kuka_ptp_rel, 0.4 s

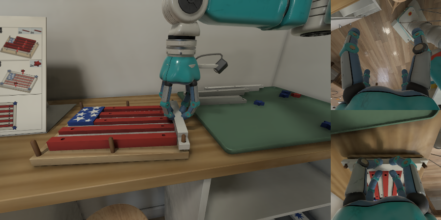R joints 58 68 -56 123 83 -90 -36, 384 -275 53, 1 1 -100, -19 98 1, 25, tips 0 -18 122, 19 0 123, 0 20 122, -21 0 122. L joints 73 69 -42 130 -73 106 -11, 333 249 202, 0 0 -100, 0 -100 0, 126, tips 0 73 123, 73 0 123, 0 -73 123, -73 0 123. Torso joints 435. Base. Head -38 24. Camera 150 -56 202, 72 -56 -41, -62 -79 0

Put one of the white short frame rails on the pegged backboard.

R: PTP_REL {A1 -0.51, A2 -0.53, A3 -0.49, A4 -0.45, A5 -0.96, A6 0.46, A7 -0.14}
R: GRIP(10.0)
L: PTP_REL {A1 -0.04, A2 0.03, A3 0.01, A4 -0.01, A5 -0.01, A6 -0.01, A7 -0.05}
